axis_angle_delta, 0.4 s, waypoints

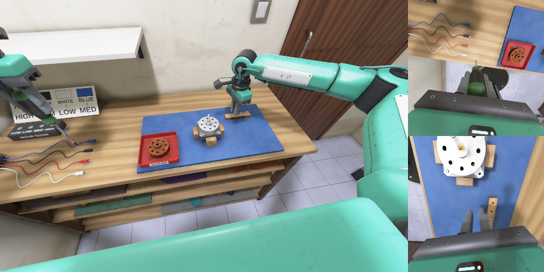R 609 -236 110, 0 0 -100, 97 24 0, 15. L 493 348 301, 0 0 -100, -2 -100 0, 29. Base. Head -10 50. Camera 131 -13 548, 63 -11 -77, -17 -98 0

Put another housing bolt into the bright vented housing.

right position: 5.5 -6.0 -3.4; rotation: -0.03 0.01 -1.00 13.4
left position: 0.0 0.0 0.0; gripper: 0.0
base: 0.0 0.0 0.0
